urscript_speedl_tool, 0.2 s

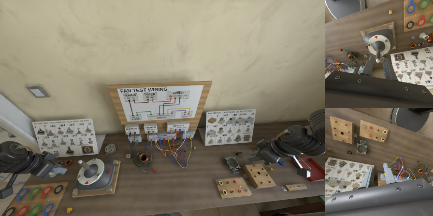R 426 512 224, -11 98 16, -84 -1 -55, 28. L -455 524 179, 8 98 19, -92 -1 39, 28. Base. Camera 865, 0 67 75, 100 0 0

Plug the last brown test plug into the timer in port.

speedl(in_tool([0.000, 0.000, 0.000, 0.00, 0.00, 0.00]), a=5) # right
rq_move(191) # right
speedl(in_tool([0.065, 0.010, -0.049, 0.07, 0.01, 0.06]), a=5) # left
rq_move(191) # left
set_base([0.000, 0.000, 0.00])
